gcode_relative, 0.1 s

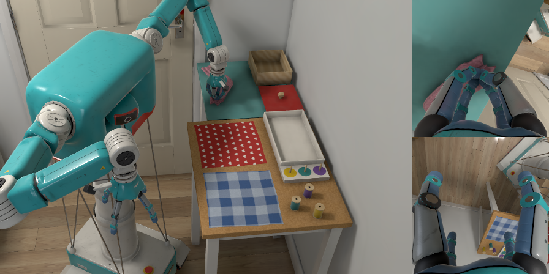R 363 -385 330, 0 0 -100, 0 100 0, 126, tips 0 -73 123, 72 0 123, 0 72 123, -72 0 123. L 229 506 33, -1 0 -100, 5 -100 0, 0, tips 0 3 123, 6 0 123, 0 -9 122, -6 0 118. Base. Camera 838 -1020 1282, -29 68 -67, 91 41 3

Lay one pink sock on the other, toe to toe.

T2 G91 G1 X0.3 Y-1.0 Z-2.6
